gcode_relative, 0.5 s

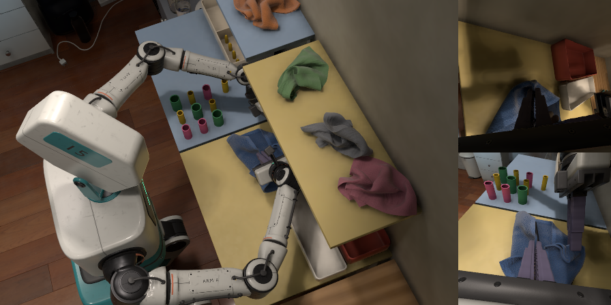R 514 112 59, -5 73 -68, 100 7 0, 3. L 605 146 50, 22 -67 -70, 1 -72 69, 4. Base. Camera 267 -600 1515, 9 46 -88, 93 -35 -9

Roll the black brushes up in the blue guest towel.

T1 G91 G1 X-9.0 Y-1.1 Z-0.9 A-0.5 B-0.2 C0.4 S0.0
T2 G91 G1 X0.0 Y0.0 Z0.0 A0.0 B0.0 C0.0 S0.0
